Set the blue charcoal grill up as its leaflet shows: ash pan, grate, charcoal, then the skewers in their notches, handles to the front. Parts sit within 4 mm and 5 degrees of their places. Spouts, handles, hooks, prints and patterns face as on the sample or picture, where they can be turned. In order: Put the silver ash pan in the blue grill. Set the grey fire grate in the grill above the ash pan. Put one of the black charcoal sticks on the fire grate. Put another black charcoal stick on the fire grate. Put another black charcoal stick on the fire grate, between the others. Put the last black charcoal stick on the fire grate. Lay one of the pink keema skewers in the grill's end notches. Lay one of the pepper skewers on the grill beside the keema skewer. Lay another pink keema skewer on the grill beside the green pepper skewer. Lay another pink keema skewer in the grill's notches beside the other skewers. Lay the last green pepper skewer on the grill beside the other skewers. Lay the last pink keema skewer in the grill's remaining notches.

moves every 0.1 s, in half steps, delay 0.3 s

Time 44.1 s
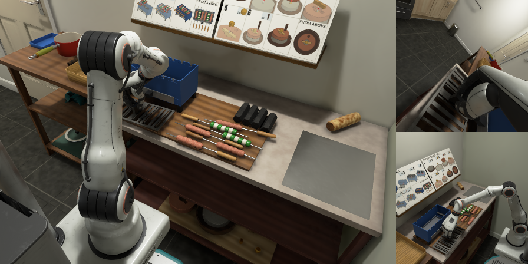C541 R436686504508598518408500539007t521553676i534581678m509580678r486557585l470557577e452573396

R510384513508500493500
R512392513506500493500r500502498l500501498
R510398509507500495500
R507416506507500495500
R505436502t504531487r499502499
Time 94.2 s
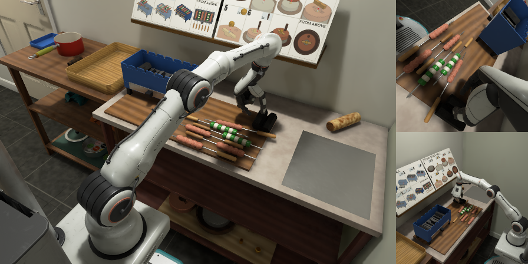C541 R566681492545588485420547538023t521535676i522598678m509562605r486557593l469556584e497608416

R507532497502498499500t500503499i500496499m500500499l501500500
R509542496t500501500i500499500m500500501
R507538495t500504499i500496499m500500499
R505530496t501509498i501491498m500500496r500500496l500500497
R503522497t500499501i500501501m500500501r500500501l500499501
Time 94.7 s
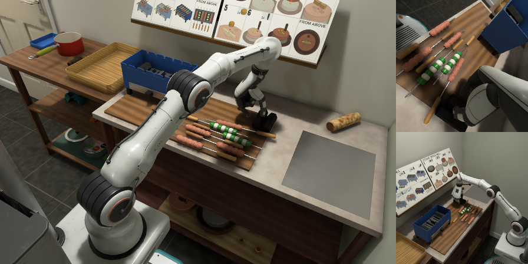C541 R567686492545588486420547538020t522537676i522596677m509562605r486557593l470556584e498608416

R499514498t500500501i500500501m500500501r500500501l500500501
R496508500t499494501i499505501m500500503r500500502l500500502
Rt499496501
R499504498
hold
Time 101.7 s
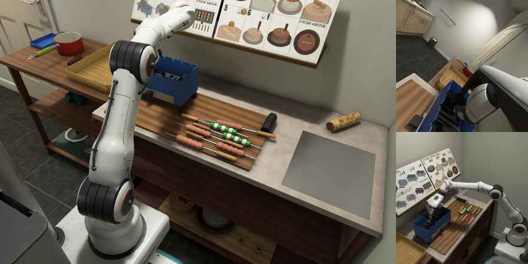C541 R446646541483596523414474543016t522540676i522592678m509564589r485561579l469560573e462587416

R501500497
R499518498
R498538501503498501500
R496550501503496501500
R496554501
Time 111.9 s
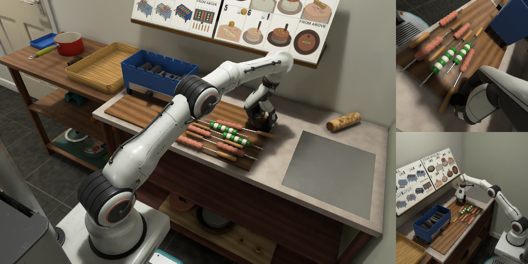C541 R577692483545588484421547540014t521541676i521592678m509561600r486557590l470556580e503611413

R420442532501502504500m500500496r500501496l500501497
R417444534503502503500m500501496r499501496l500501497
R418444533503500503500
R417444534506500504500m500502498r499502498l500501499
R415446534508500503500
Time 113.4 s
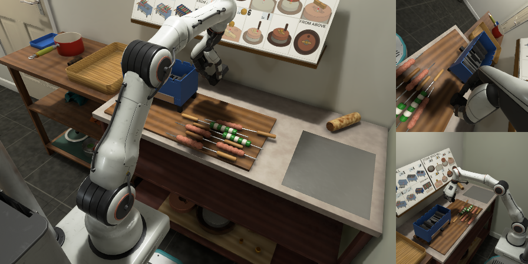C541 R517650511541591503420535548016t522541676i523592678m509564589r486561580l469559572e472582406

R408480533507498508500
R407486536502498510500
R405496536494500513500
R407506536488500513500
R414512533484498513500
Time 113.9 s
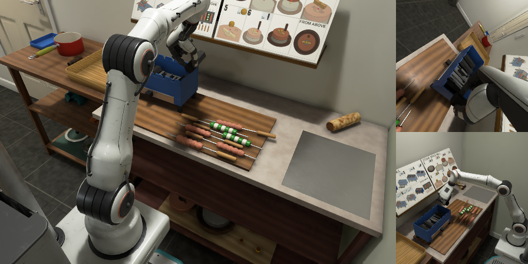C541 R492642521537592514418526551016t522541676i523592678m509564589r486561580l469559572e463578403

R425514528483498511500
R445510520488500507500
R462508513491500506500
R484502504
R496500500
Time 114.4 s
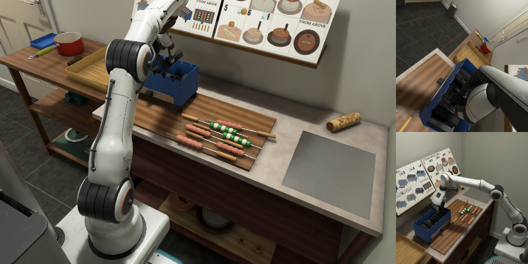C541 R468644530527596503415522547016t522541676i523592678m509564589r486561580l469559572e459588417

hold
hold
hold
hold
hold
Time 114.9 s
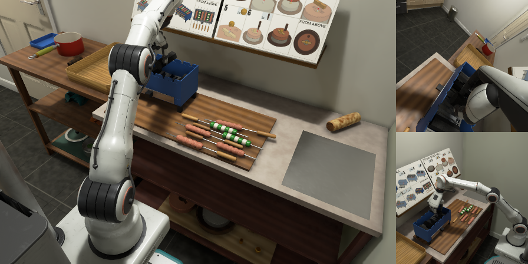C541 R462646532524597499414522546016t522541676i523592678m509564589r486561580l469559572e459592422

R505496496
Rt504526493
hold
R500496496
hold
R501500497
R503518497
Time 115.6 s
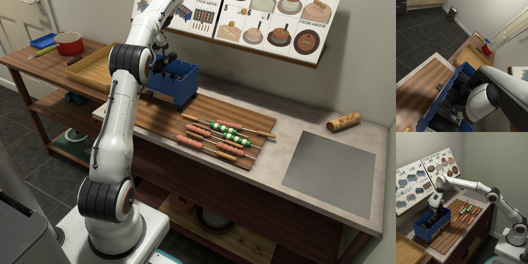C541 R463646532524597499414522546015t523541676i523592678m509564589r486561580l469559572e459592422

R507536495499498498500
R508548493
R508552493502498499500
R508554493502498499500
R506550493502498499500
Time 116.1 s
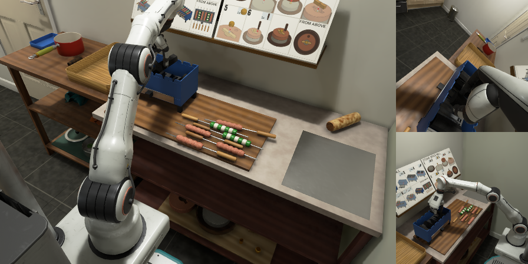C541 R463650532525597498414523546015t523541677i523592678m509564589r486561580l469559572e459591421

R507544495502498499500
R507536495502498499500
R507528495
R504522494
R503510497
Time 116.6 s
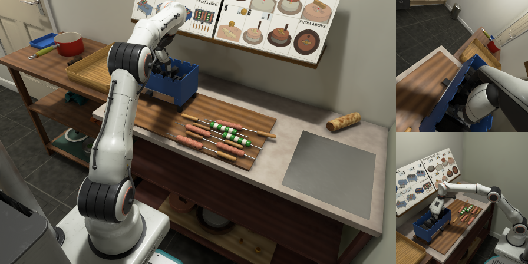C541 R465665531526597499414523544015t523541677i523592678m509564589r486561580l469559572e459590420

hold
hold
hold
Rt501513497i501487497
Rt499500500i500499500
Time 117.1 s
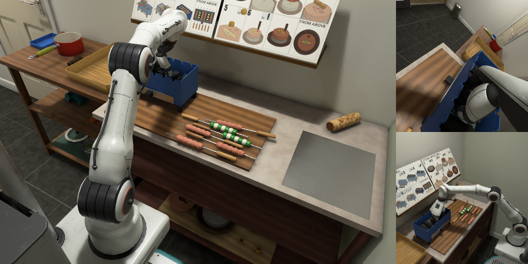C541 R466670531526597500413523544015t523541677i523592678m509564589r486561580l469559572e459590420

Rt500499500i500501500
Rt500499500i500501500
Rt500499500i500502500
Rt500498500i500502500
Rt501497500i501503500
hold
Rt500499500
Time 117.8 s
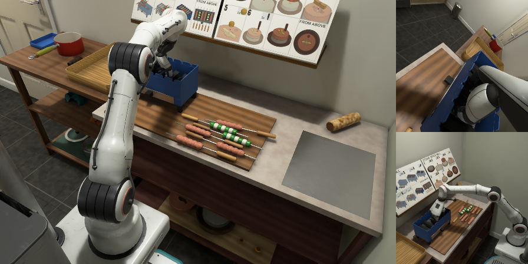C541 R466670531526597500413523544020t523538677i522595678m509564589r486561580l469559572e459590420

Ri500502500
hold
R499498498
R497498499i500501500r501500500l499500500
R496496500t499499500i499499500m500499506r501497504l499500503
R496496500m500498510r501496505l500499505
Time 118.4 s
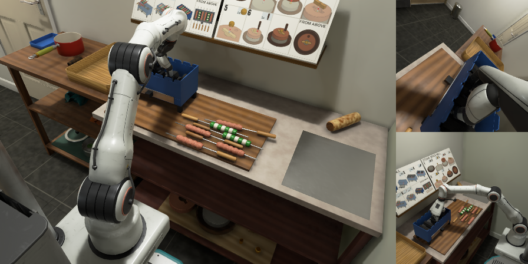C541 R466670531526597500413523544024t523536677i523598678m509564589r486561580l469559572e459590420

R497496499i499499500m500498510r499498508l502497508
R497492499m499500508r499499506l501498505
R497486499t499500500m499500503l500500504
R495476498m500500503r500500503l500500502
R492460501m500500503r500500503l501500502
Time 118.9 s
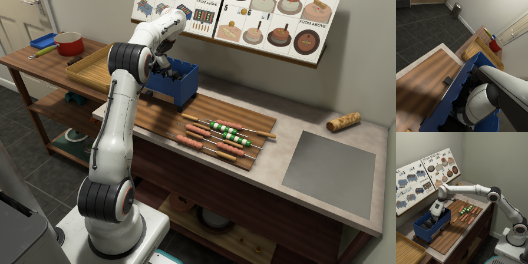C541 R465669531526597500413523544023t522535677i522598678m509561600r486557587l469556580e459590420

R488438503r500500503l501500502
R488422503r500500503l501499502
R493414505504500500500
R502414510515500500500
R514428514524502501500
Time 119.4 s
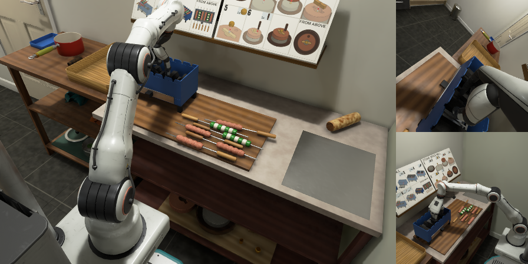C541 R462659532526597500413523544023t521535677i522598678m509561605r486557592l469557583e458590420

R525446520533502502500
R544468528536500503500
R559488534534502504500
R565500534528504506500
R551506525516504507500
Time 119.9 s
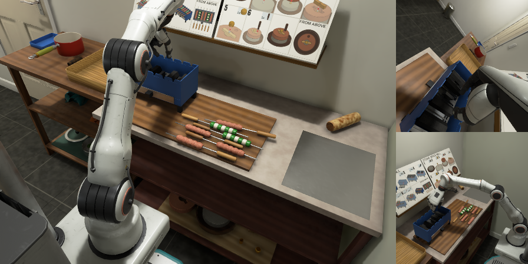C541 R465640538525595519414514549023t521535677i522598678m509561605r486557594l470556585e458585415

R529506512504502505500
hold
R504498499
hold
hold
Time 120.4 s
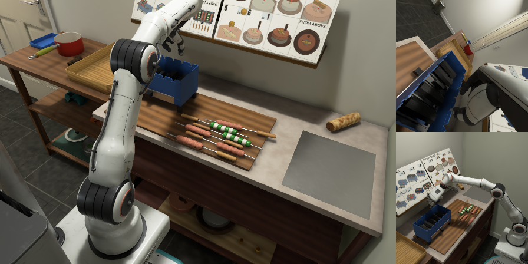C541 R477640546522592532415502552023t521535677i522598678m509561605r486557594l470556585e463585413

hold
hold
R500498496503508501500
R501500493503516501500
R503500490503524501500
R503502492504532500500
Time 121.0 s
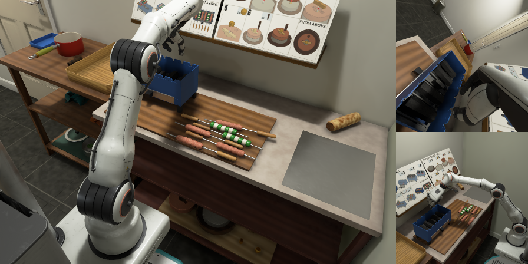C541 R478640546522592532415502553023t521535677i522598678m509561605r486557594l470556585e464585413

R503502490504536500500
R504502490504536500500
R506502489504538500500
R504502490504538500500
R504502490504536500500
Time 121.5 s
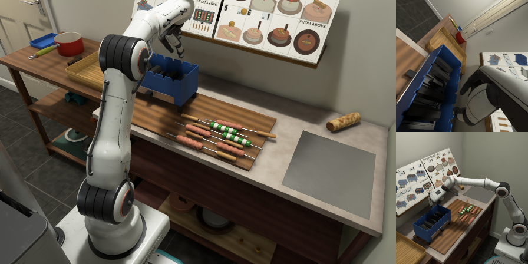C541 R479642544529592527432500574023t521535677i522598678m509561605r486557594l470556585e460579406

R506502489504536500500
R508504488504538500500
R507504486504538500500
R507504486504536499500
R510504487504536499500
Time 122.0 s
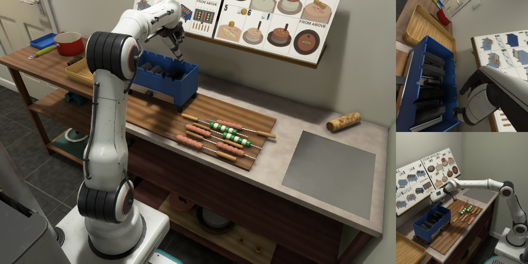C541 R481643541536591518462496593023t521535677i522598678m509561605r486557594l470556585e455575399

R509504485504538500500
R509506485504538500500
R511506485502538499500
R513508484499538498500
R513508484499538498500
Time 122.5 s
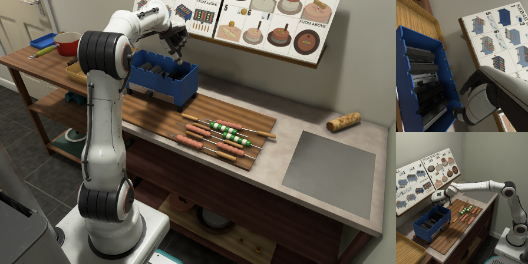C541 R483645537539592508497493600023t521535677i522598678m509561605r486557594l470556585e452573397

R513510484497538499500
R513508484496536500500
R514508486494532500500
R510506487494524500500
R507504491496516500500
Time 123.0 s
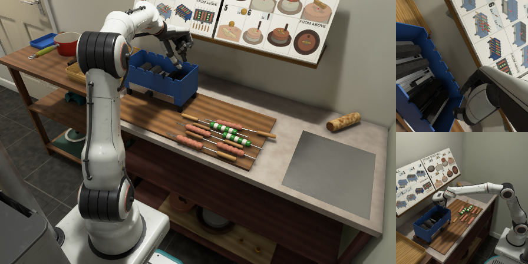C541 R486649533539592494531493595023t521535677i522598678m509561605r486557594l470556585e449575401

R504500494497508499500
R503498497
hold
hold
R503512497
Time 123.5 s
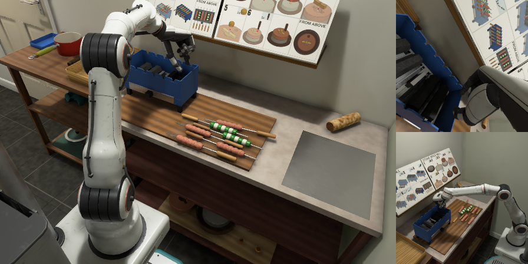C541 R488650531537592484546496588023t521535677i522598678m509561605r486557594l470556584e449578406

R504524494
R506532493
R506530493500500500500
R506532493
R507530495
R507532495498500501500
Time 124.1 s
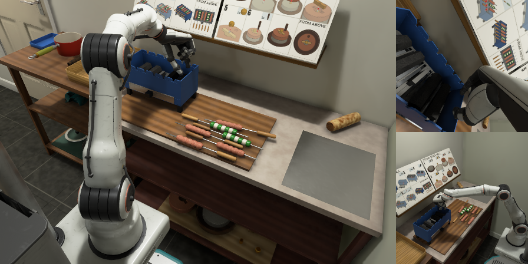C541 R489654530537592484546497589023t521535677i522598678m509561605r486557594l470556584e449578406

R507530495
R504526494
R502520495
R501518497
R499518498
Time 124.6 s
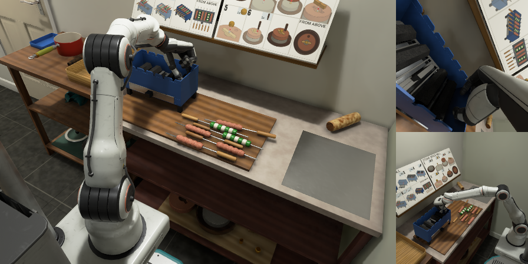C541 R490664529537591483546498589023t521535677i522598678m509561605r486557594l470556584e450580408

R497516499
R496508500
R496500500
R497494499
R501490497
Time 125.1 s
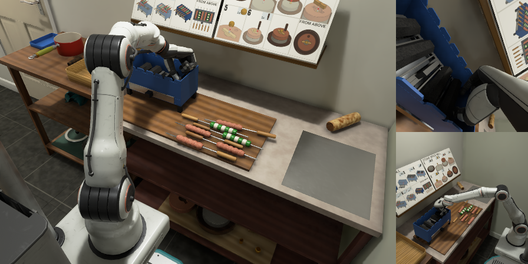C541 R490669529537591483547498588023t521535677i522598678m509561605r486557594l470556584e450580409

R503488497
R503490497
hold
hold
hold
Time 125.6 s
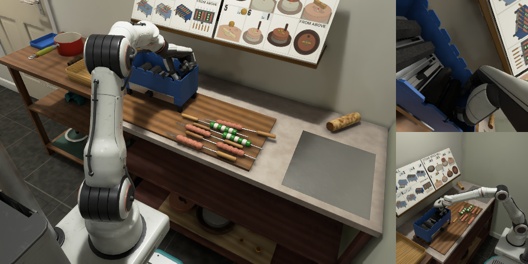C541 R489668530537591483546498589023t521535677i522598678m509561605r486557594l470556584e449580409

R499480498
R496462500
R484444504
R475436508
R471434509
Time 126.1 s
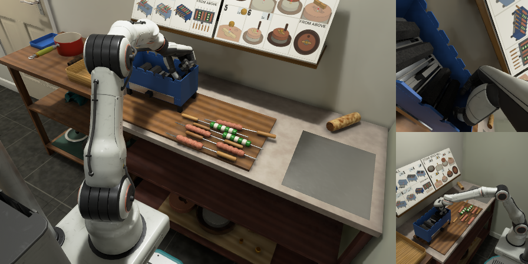C541 R489666530537591483546498589023t521535677i522598678m509561605r486557594l470556585e449580409

R472442505
R479456496
R487468490
R494484491
R498494494
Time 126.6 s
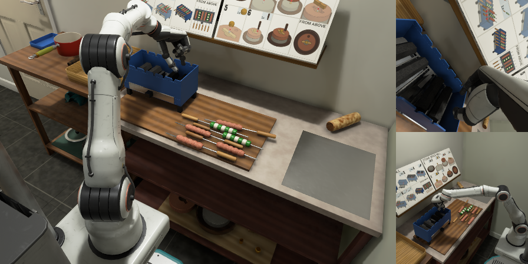C541 R482650532537591483546498589023t521535677i522598678m509561605r486557594l470556584e447580408

R501498497
hold
hold
hold
B500503500
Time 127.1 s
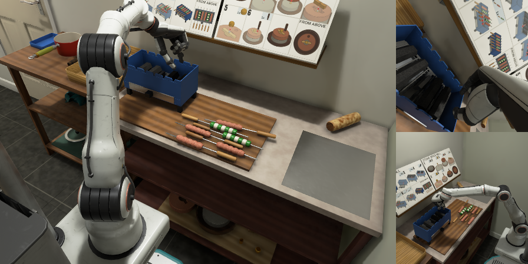C541 R481647531537591483546498589023t521535677i522598678m509561605r486557594l470556584e447579407

B500512500
B500525500
B500539500
B499549499
B499557499
B499560500
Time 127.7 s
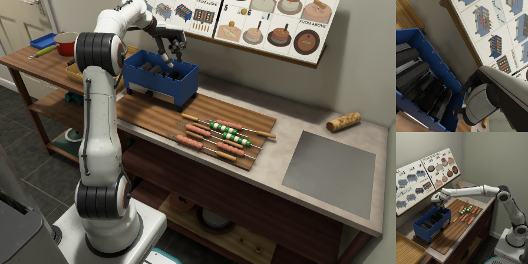C541 R477647533536592483546498589023t521535677i522598678m509561605r486557594l470556585e442579409

B500563500
B500560500
B500556500
B499550500
B499539500
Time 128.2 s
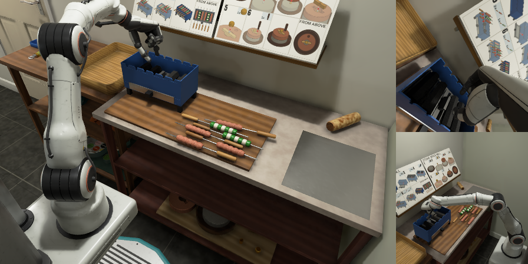C541 R449647547537591483546498589023t521535677i522598678m509561605r486557594l470556584e415579423

B500529500
B500515500
hold
hold
hold
